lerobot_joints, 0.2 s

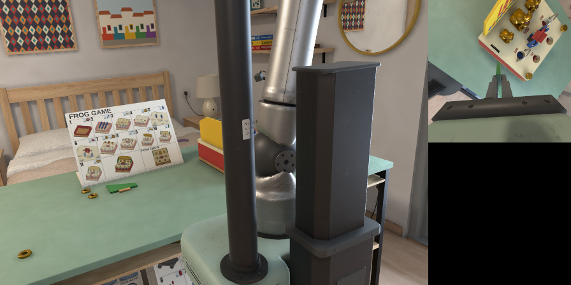R joints 100 11 61 124 10 36 -98, 391 -256 221, 37 3 -93, 71 -65 26, 7. Torso joints 506. Base. Camera -518 408 502, 86 -41 -29, -45 -89 -7
{"j1.pos": 100.1, "j2.pos": 11.0, "j3.pos": 60.5, "j4.pos": 124.1, "j5.pos": 10.4, "j6.pos": 35.6, "j7.pos": -98.5, "grip.pos": 6, "t1.pos": 506.4, "forward.pos": 0.0, "left.pos": 0.0, "turn_left.pos": 0.0}

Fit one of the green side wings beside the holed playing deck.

{"j1.pos": 91.4, "j2.pos": 13.1, "j3.pos": 57.9, "j4.pos": 120.5, "j5.pos": -1.8, "j6.pos": 41.1, "j7.pos": -97.1, "grip.pos": 0, "t1.pos": 506.4, "forward.pos": 0.0, "left.pos": -0.2, "turn_left.pos": 0.0}
